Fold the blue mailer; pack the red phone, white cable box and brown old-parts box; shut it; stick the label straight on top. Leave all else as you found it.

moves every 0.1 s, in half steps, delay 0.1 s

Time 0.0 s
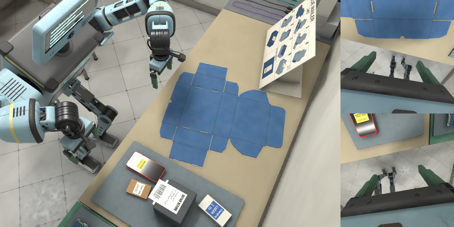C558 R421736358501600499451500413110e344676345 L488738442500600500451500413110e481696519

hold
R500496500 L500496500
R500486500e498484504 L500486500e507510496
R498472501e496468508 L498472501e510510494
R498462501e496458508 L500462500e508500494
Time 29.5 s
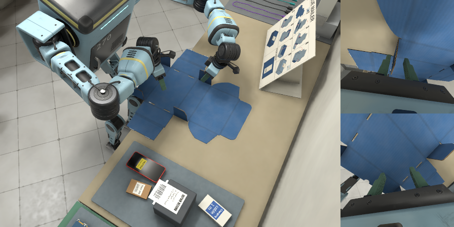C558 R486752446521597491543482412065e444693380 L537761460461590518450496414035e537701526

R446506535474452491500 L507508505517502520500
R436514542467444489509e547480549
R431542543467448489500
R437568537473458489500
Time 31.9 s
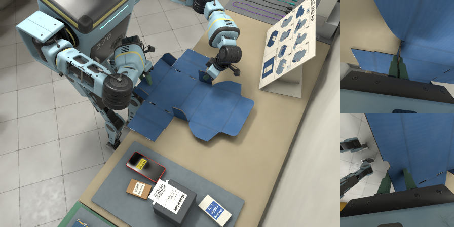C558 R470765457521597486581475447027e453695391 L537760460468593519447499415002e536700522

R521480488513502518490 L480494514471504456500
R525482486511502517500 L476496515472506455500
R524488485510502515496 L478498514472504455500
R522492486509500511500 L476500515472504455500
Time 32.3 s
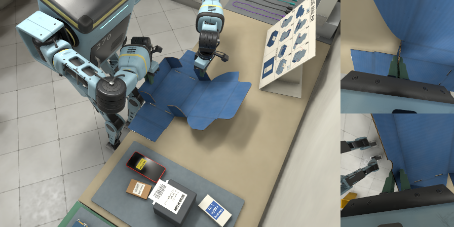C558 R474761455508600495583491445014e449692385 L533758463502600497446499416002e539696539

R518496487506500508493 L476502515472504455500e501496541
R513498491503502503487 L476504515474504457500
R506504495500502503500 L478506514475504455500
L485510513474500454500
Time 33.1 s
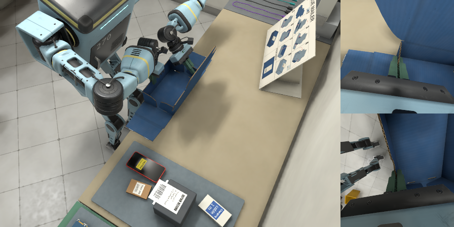C558 R478759453504600498584495446003e447691383 L525760468559569459444499417002e538704551

L495508507491498484500e495522491
L498510504495498491500
L500512503499498496500
L501516502
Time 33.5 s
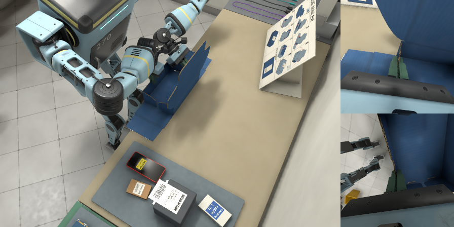C558 R478759453504600498584495446003e447691383 L524761468566559454444499417002e538708549

L501520502
hold
hold
R502500499500500500500
hold
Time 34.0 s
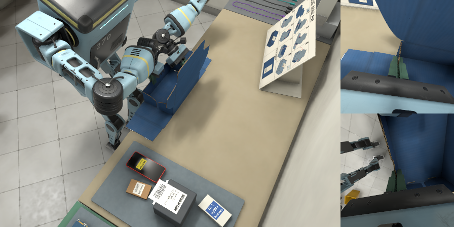C558 R478759453505600498584495446003e447691383 L523761468567558454444499417002e537709549

hold
hold
R502500499501502502525
hold
hold
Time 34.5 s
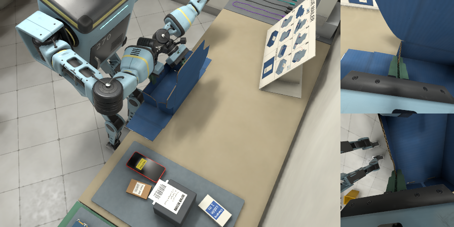C558 R478759453505600498584495446002e447691383 L523761468567558454444499417002e537710549

hold
R502498499
R499466498500506503500
R497426497503510503491
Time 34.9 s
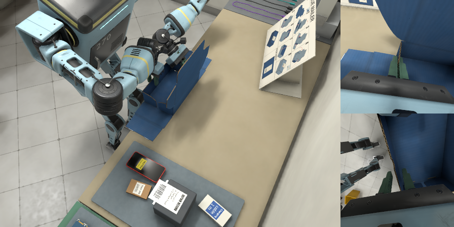C558 R478759453505600498584495446027e447691383 L523761468567558454444499417002e537710549

R485428476510532497500
R469456448516556491485
R452478422521570490500e382500414
R444488406522572489500e348506414
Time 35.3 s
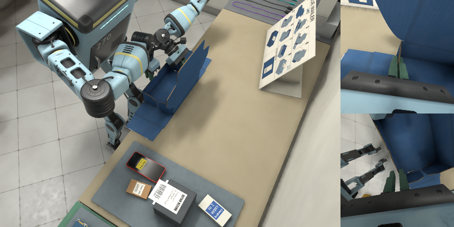C558 R474746447507600504568498427010e438686375 L523761468567558454444499417002e537710549

R445496405528572492500e325518423
R452504412535568494496e314526445
R459512417537564495500
R460516416539566493495 L504520502
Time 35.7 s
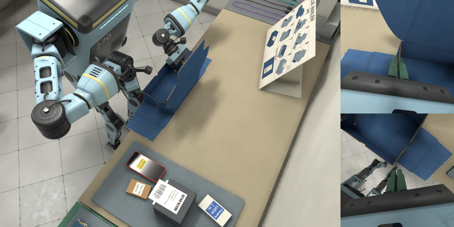C558 R462745427520596518522514403002e402689359 L523761468567558454444499417002e537710549

R460524416537562495500
R460528416536556496500
R463542419529542497500
R461558420523528499500
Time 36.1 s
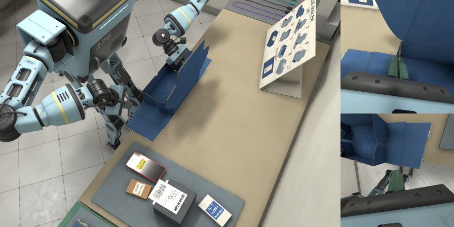C558 R453749409536588532479541411000e363693361 L523761468567558454444499417002e537709549

R459576424521520500500
R462586427518518500500
R474562451513512500500
R490524479
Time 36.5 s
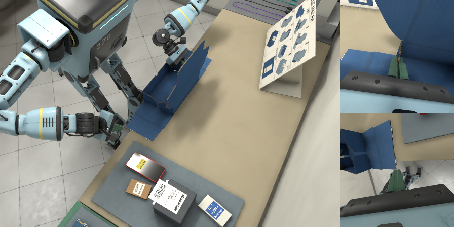C558 R444765392543581539464555425000e349693367 L523761468567558454444499417002e537709549

hold
hold
hold
hold
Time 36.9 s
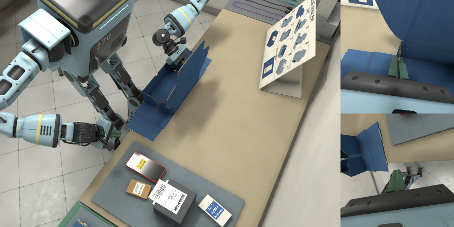C558 R442768390544580540463557427000e348693367 L523761468567558454444499417002e537709549

R506502500
hold
hold
hold
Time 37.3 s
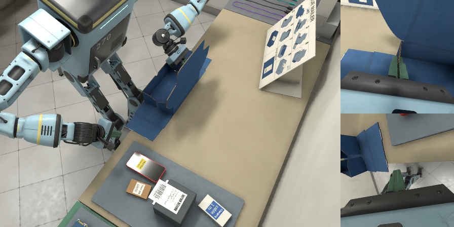C558 R443768390544580540463557426000e348693367 L523761468567558454444499417002e537709549

R514526514498502501500
R527552532497504503500
R532550544498510501500
R530532548502514499500
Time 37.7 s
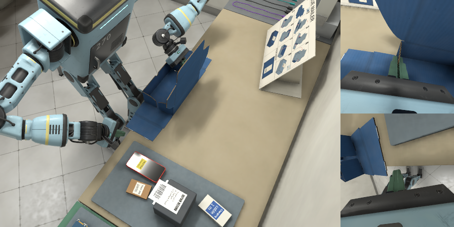C558 R446775394544581538461555427000e353696365 L523761468567558454444499417002e537709549

R520502533508510494500
R510478515517506489500
R505460506525504484500
R506450508530502480500
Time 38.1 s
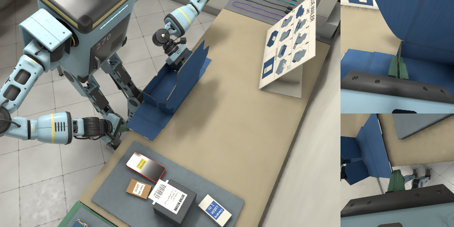C558 R450774401551575542460564435000e355698364 L523761468567558454444499417002e537709549

R511442509533500480500
R521432516536500477500
R528424524536500477500
R533428527530500483500
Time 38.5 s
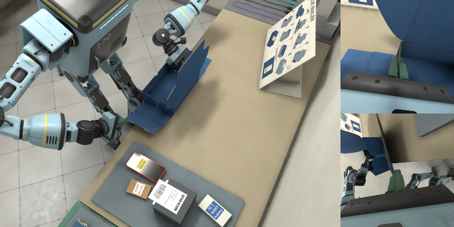C558 R452760404562553558472584454000e351696366 L523761468567558454444499417002e537709549

R537446529521500488500
R545488519512500492500
R553524507502502499500
R566542491493502504500
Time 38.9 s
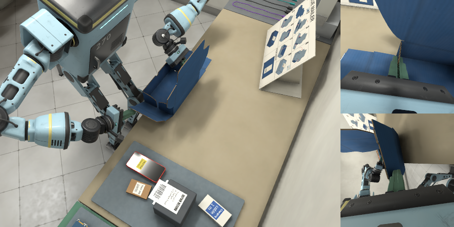C558 R461753409565540564479591465000e354698365 L523761468567558454444499417002e537710549

R575542483487504506500
R574536482484504509500
R563524488482504507510
R540502500484502503507
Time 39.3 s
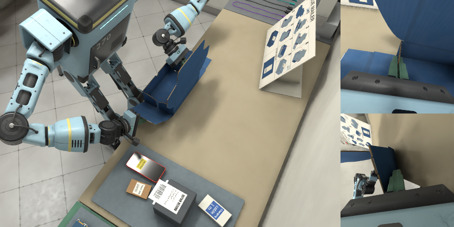C558 R476761406564549559474586457000e369704361 L523761468567558454444499417002e537710549

R520486512486500502525
R512486514487498503500
R513490515484498503529
R514496517484498503500e533468493
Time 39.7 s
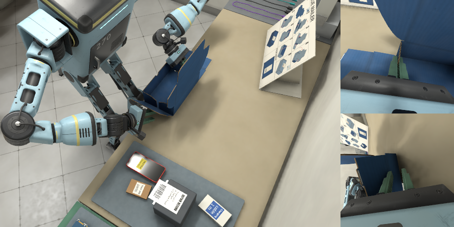C558 R480759408563556553472580447032e376701359 L524761469567558454444499417002e537709549

R514496517488498502500e532470494
R508498509493498501500
hold
hold
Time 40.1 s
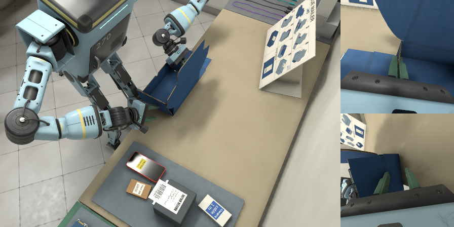C558 R482758410563561549473576441042e381695358 L523761469567558454444499417002e537709549

R509494511500498500504
R516486518499494498500
R516478518499494498500
R514472514497494500500
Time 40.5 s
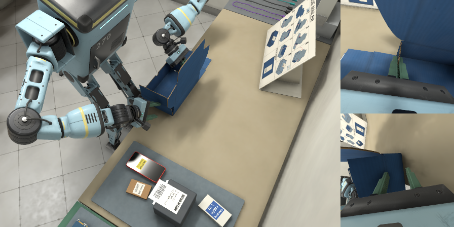C558 R484756413562561550474575439046e383695358 L524761469567558454444498417002e537709549

R520472520493492498500
R522482532489490499500
R515492542480488501500
R506500545473490505505e558468503
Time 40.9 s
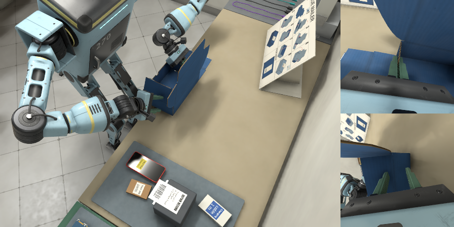C558 R487751418559564549479571433045e389692358 L524761469567558454445498417002e537709550

R506504535469498510500e559472505
R510508518469508516500e563480509
R511512509464514523500e580476516
R510514505457518526500e599470527
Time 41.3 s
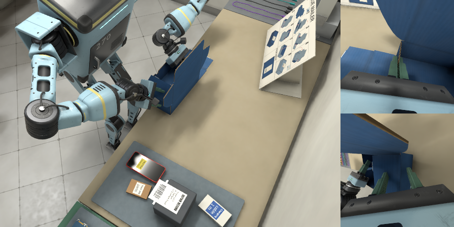C558 R488751424553579532472551419050e401686359 L523761469567558455444499417002e537709549

R511516501455520528500e608466537
R510514499455520528507e610464549
R509516498457518526500e607470558
R508520501461516522495e597480559
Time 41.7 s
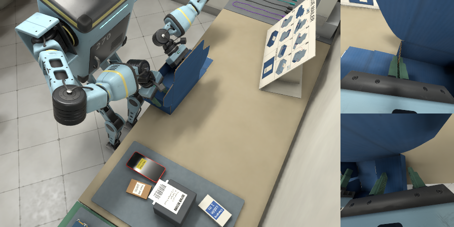C558 R490753425538592497454516413058e423678366 L523761469567558455444499417002e537709549

R504530499476510515500e562498539
R500534494492504506492
R498536491
R495538491500500500492
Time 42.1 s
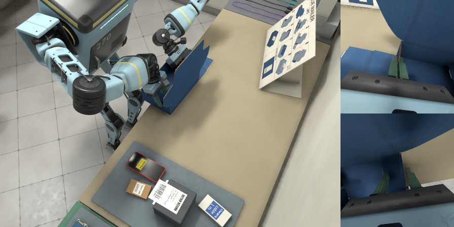C558 R490759425529594482448500415046e436677375 L523761469567558454444499417002e537709549

R495534491
R494530490500500503489
R494518487
R493510482498500501491
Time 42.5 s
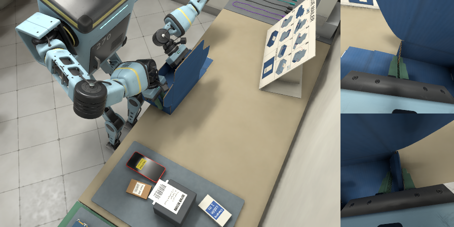C558 R490764424530594483448501415028e436682374 L523761469567558454444499417002e537709549

R493506482
R490502482497500503490
R490500482 L505518503503498500500
R491498484494500500492 L507518505
